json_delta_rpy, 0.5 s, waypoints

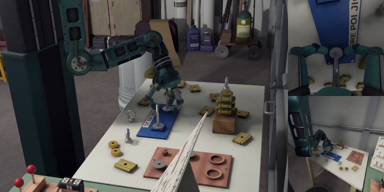R 325 145 19, 0 0 -100, -92 40 0, 45, tips 0 -31 136, 27 15 136, -27 16 136. Base. Camera 904 -974 647, -47 78 -42, 87 50 -5

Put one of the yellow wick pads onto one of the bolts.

{"arm": {"position": {"x": 0.2, "y": 0.3, "z": 25.7}, "thumb": {"thumb_x": 0.0, "thumb_y": 0.1, "thumb_z": 0.0}, "index": {"index_x": -0.2, "index_y": 0.6, "index_z": -0.1}, "middle": {"middle_x": -0.2, "middle_y": 0.0, "middle_z": -0.1}}}
